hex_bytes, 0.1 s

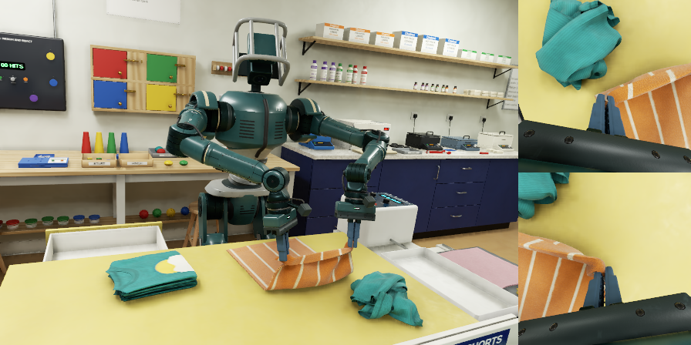R 105 447 925, 19 97 -13, -50 -2 -87, 4. L 316 443 1034, 0 97 -23, -100 2 5, 3. Base. Camera 1368, 2 23 97, 100 -8 0

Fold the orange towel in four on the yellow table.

76C7A58028187BF7B2FC976A85E8007E47C784CFF3800800800
